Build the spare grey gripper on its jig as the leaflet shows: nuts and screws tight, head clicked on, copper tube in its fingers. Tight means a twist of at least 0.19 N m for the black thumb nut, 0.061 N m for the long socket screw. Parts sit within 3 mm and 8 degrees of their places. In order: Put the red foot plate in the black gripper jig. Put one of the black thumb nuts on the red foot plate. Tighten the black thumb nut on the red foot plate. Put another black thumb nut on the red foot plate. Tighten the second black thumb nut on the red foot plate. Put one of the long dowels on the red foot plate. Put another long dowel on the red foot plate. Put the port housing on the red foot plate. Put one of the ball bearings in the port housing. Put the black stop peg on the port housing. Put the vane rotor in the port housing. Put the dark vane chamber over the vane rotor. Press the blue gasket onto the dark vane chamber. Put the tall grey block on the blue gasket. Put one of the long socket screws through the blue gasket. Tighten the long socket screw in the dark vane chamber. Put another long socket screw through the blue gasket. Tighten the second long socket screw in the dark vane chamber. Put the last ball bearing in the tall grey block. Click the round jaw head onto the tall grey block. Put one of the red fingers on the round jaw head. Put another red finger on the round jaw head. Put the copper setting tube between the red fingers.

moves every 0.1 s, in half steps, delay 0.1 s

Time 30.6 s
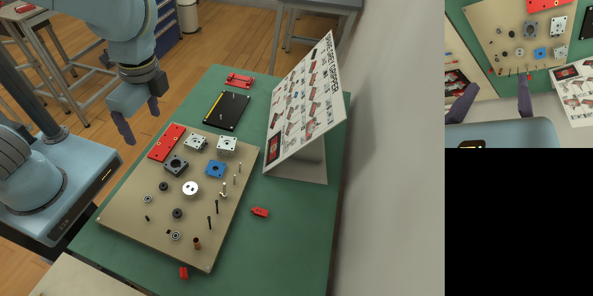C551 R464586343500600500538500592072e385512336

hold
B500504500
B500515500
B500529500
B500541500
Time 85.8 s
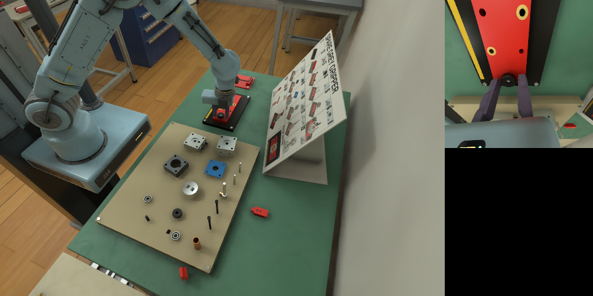C551 R500650413500600500600500491032e448538395

R496502507500428500500e506504477
R496502507500440500500
R497500503500466500500
R498498501500488500500
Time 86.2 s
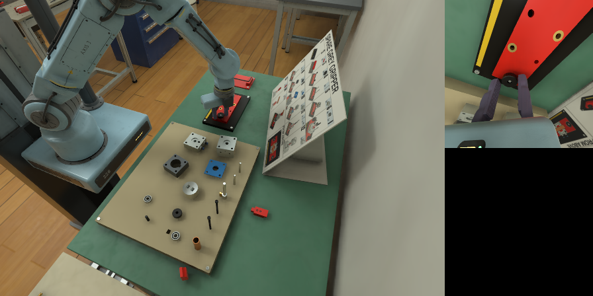C551 R499650414500600501592500538032e450539389

hold
hold
R500500500500500500468
hold
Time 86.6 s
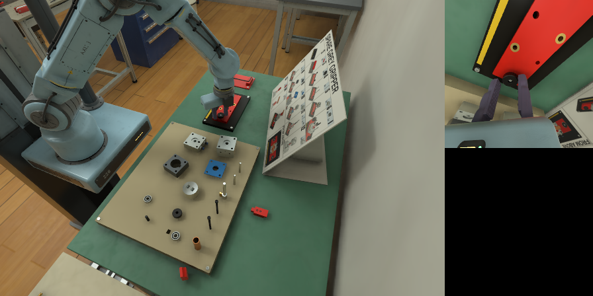C551 R499650414500600501591500541032e449538389

hold
hold
R502500501499502498500
R503500497499528498500
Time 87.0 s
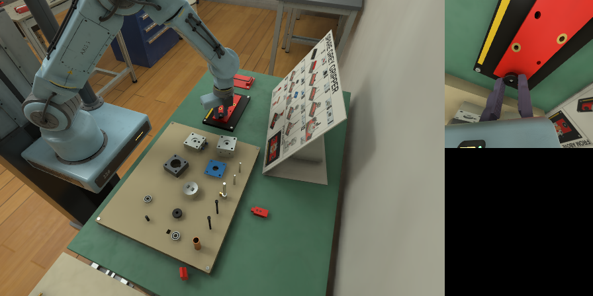C551 R498650414500600501591500541023e449538389

R505500494500558500500
R502500493500576500500
R502500493502578499500
R502500493502578499500
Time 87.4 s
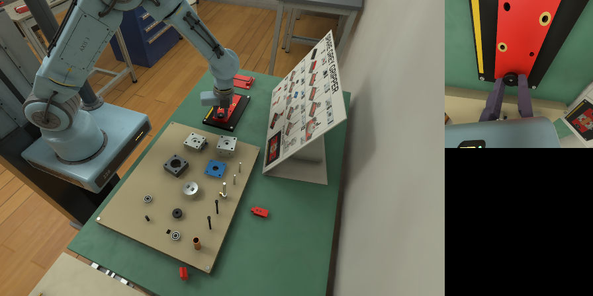C551 R498650413500600500600500499024e448538393

R502500491500578500500
R500500494499576498500e493496519
R500498494499572498500
R500498494501550498500
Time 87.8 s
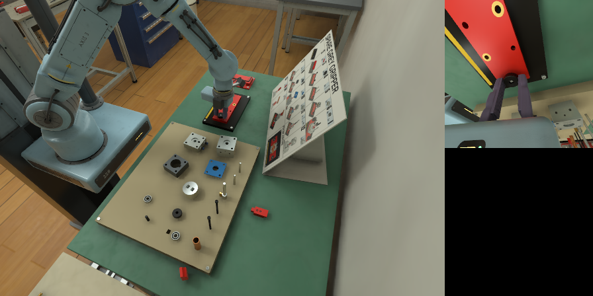C551 R498650411499600500584501446024e447537397

R501498498499526498500
R503498497500512500500
hold
hold
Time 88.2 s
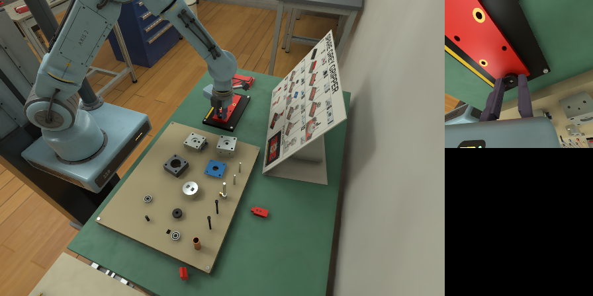C551 R498650411499600500573501432024e446537399

R504498499499500498514
R504498499499500498508
hold
hold
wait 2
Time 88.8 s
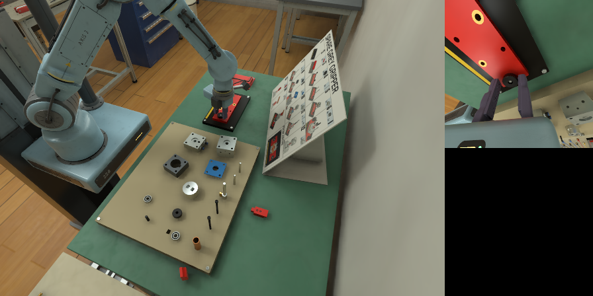C551 R498650411500600500573500432032e446537399

R499494498
R500474494500498500500
R495458476500486500500
R484458446500462500500
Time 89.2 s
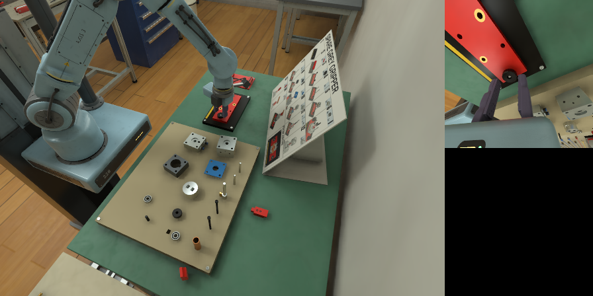C551 R498646410500600500574500433032e445535399

R475462422500444500500
R470462415500440500500
R470462415498438501500
R469462411498436501500
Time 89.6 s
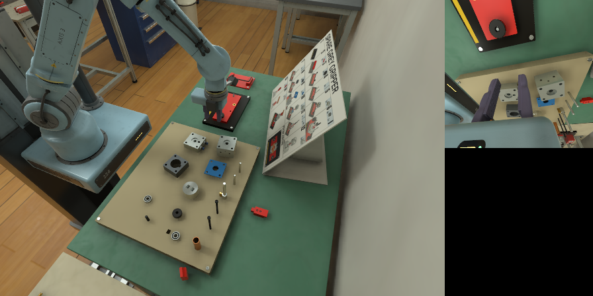C551 R493637393500600500595500469032e437528386

R470464413499438502500
R470464415499438502500
R470464415500438500500
R469462411500438500500
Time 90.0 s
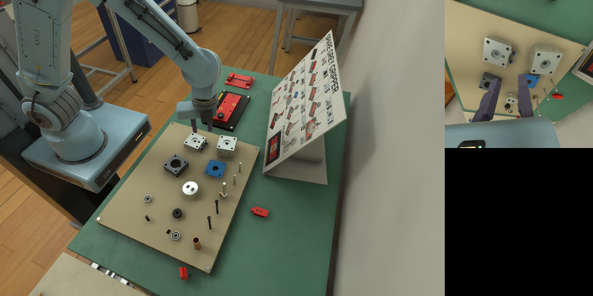C551 R486629374500600500599500517032e428523374

R468464414500438500500
R470464415500436500500
R470462413498436501500e456490463
R470464415498438501500
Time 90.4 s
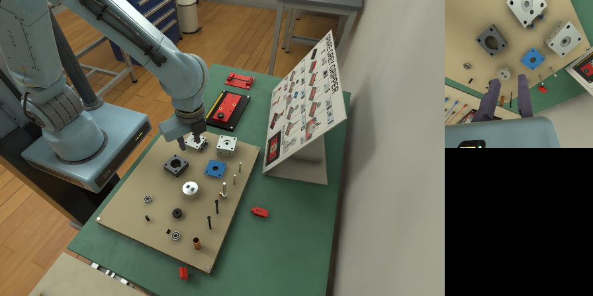C551 R479621355500600501580499560032e417519365

R470464413500438500500
R471464417500438500500
R472470419500436500500
R474486428500436500500
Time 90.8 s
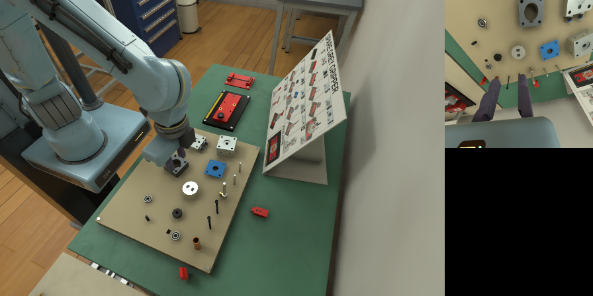C551 R473613336501600501543499590032e409517358

R481512443498448501500
R485544456498470501500
R490570472500490500500
R495584485
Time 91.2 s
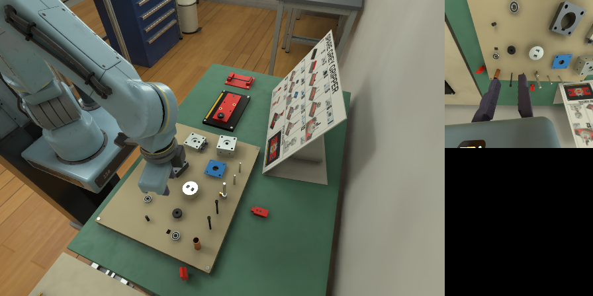C551 R469618324500600501513499599032e407519351

R498588494
R500590500498500501500
R500582500
R501560502500500500500
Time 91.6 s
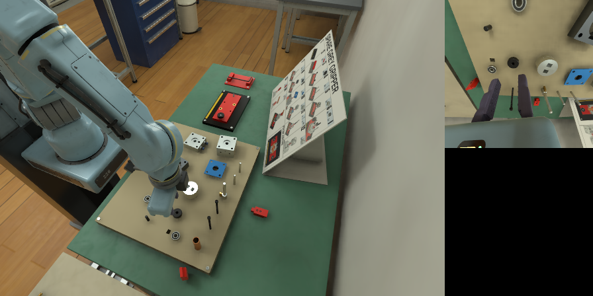C551 R469638323500600501512499599032e415525343

R500536500
R498518501
hold
hold
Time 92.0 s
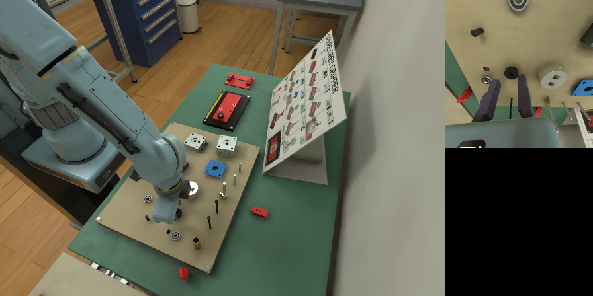C551 R469645323500600501512499599032e421529339

hold
R502514499
R501526498
R501526498
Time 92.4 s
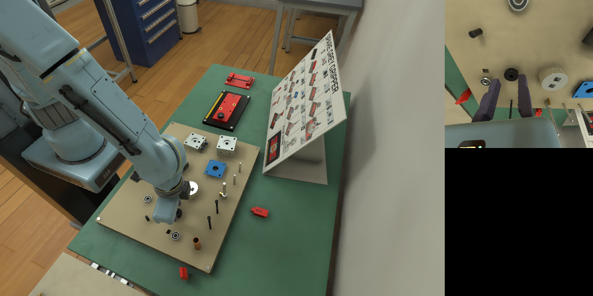C551 R469647323500600501512499599032e421530339

R499516498
R499510498
hold
R500500500
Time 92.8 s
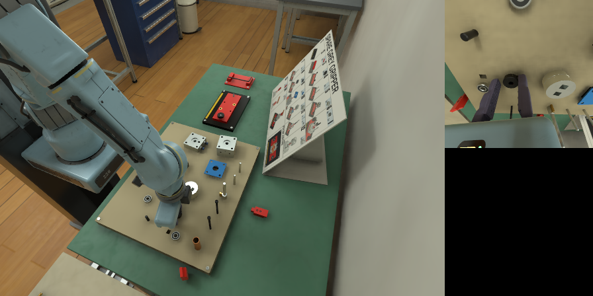C551 R469650322500600501512499599032e424532337

R500500500500500500468
R500500500
hold
hold
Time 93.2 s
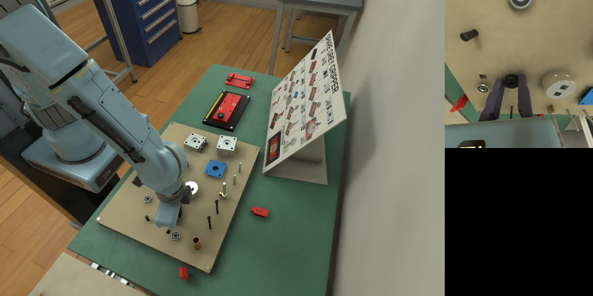C551 R469650322500600501512499599024e424532337

hold
hold
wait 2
R502470508e482486510
R505442517500496500500e469472522
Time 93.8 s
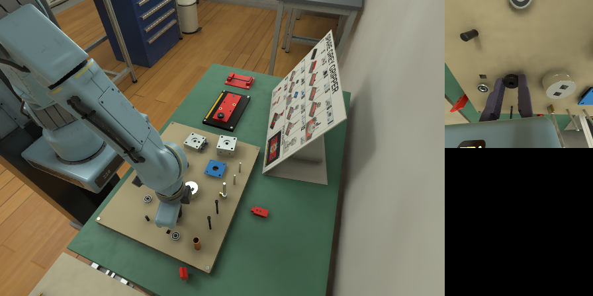C551 R469649323500600501512499599024e424532337

R510442534500476500500
R520456554500454500500
R526474574500438500500
R530490585500432500500
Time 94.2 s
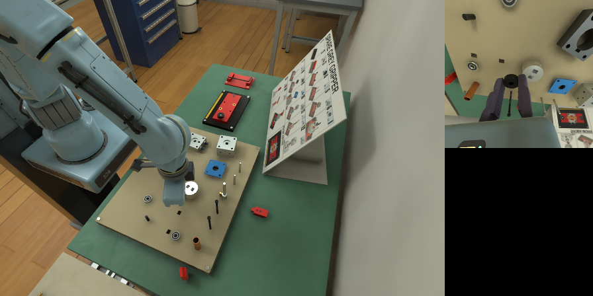C551 R472638332500600500488500599024e418527343

R531498591500430500500
R532500593500430500500
R532500593500428500500
R532500593500428500500
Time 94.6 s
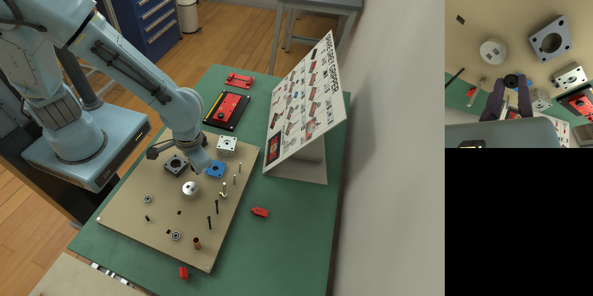C551 R479637352500600500439500579024e422526348

R532500593500430500500
R532500593500432500500
R532500593500430500500
R532498593500430500500
